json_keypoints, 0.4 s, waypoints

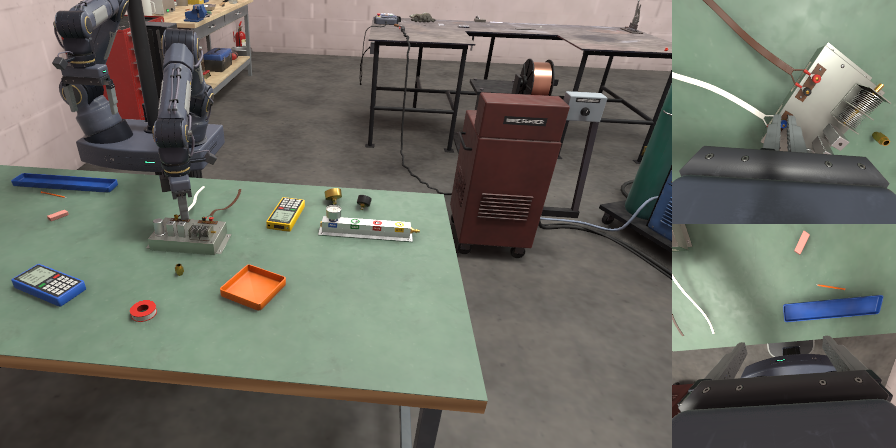R 376 30 260, 0 0 -100, 0 -100 0, 110. L 583 346 57, 0 0 -100, 89 46 0, 9. Base. Camera 1637 842 697, -85 -7 -52, -10 99 3
{"right": {"points": [376.5, 30.1, 380.4, 376.3, 94.9, 260.3, 376.4, -35.1, 260.5]}, "left": {"points": [582.6, 345.9, 177.1, 595.3, 352.6, 57.1, 569.8, 339.5, 57.1]}, "base": [0.0, 0.0, 0.000]}

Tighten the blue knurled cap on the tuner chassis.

{"right": {"points": [376.3, 30.1, 380.4, 376.2, 94.8, 260.3, 376.3, -35.2, 260.6]}, "left": {"points": [587.4, 346.7, 176.9, 596.8, 343.9, 56.9, 577.7, 349.8, 57.0]}}
